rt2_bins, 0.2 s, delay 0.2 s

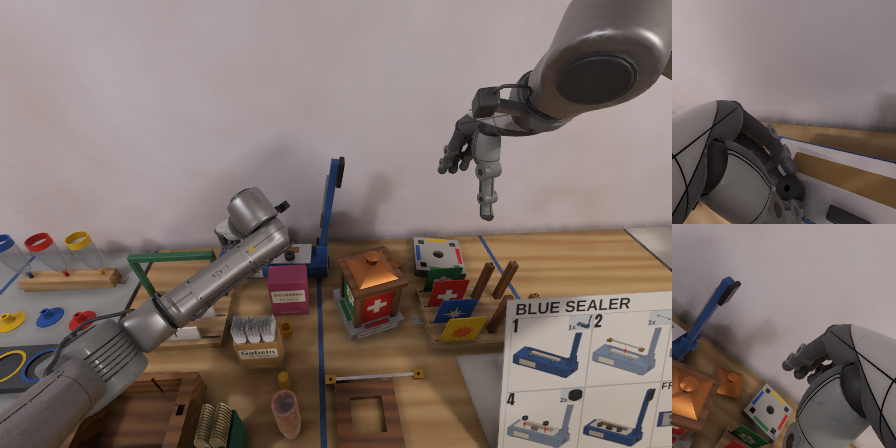R 509 -239 409, 0 0 -100, 100 0 0, 104, tips 9 -10 133, 25 112 135, 7 113 135, -11 113 131. L 729 175 84, -1 0 -100, -70 -72 0, 23, tips 15 -31 134, 25 -71 134, 7 -68 136, -11 -45 62. Base. Head -6 40. Camera 141 -11 668, 76 -7 -65, -10 -100 0

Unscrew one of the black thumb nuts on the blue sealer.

0 128 128 128 128 128 128 0 128 128 128 128 128 128 128 128 128 128 128 128 128 128 127 128 129 47 184 128 128 128 128 129 128 128 127 129 128 128 128 128 128 128 128 128
